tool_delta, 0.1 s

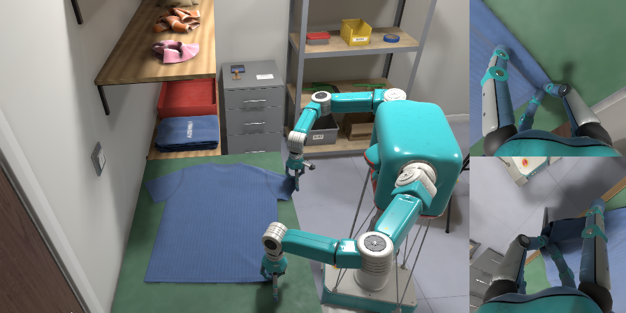R 230 1079 1236, 0 100 0, -100 0 -5, 0, tips 0 -7 121, 80 0 120, 0 4 119, -81 0 120. L 91 1082 717, 1 100 -1, 100 -1 -4, 0, tips 0 -1 121, 75 0 122, 0 -13 121, -84 0 118. Base. Camera 1112, -3 61 79, 100 4 0

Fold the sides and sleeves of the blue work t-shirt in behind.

R499486501t500519486i504500497m500475479r496500497 L501517500500500499500t500479482i500500500m500531477r499500499 B500500500
